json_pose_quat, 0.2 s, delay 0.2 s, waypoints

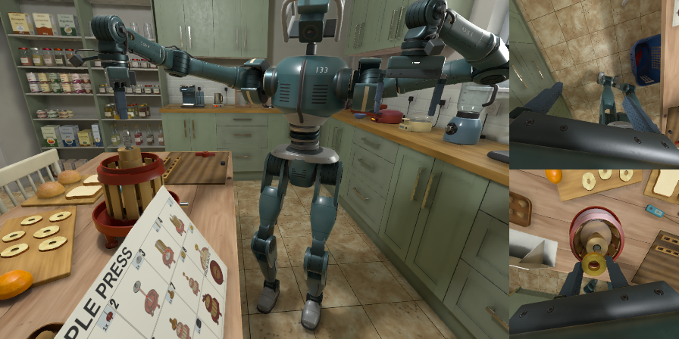R 560 -408 386, 1 -1 -100, -56 -83 0, 42. L 329 306 420, 0 0 -100, 0 -100 0, 110. Base. Camera 1060 208 490, -86 -36 -35, -39 92 2
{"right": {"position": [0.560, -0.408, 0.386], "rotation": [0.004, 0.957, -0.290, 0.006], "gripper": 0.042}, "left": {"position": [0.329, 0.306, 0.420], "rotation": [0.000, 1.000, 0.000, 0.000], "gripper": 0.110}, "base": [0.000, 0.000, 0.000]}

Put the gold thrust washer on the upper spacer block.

{"right": {"position": [0.556, -0.412, 0.380], "rotation": [-0.001, 0.958, -0.286, 0.003], "gripper": 0.032}, "left": {"position": [0.329, 0.307, 0.420]}, "base": [0.000, 0.000, 0.001]}
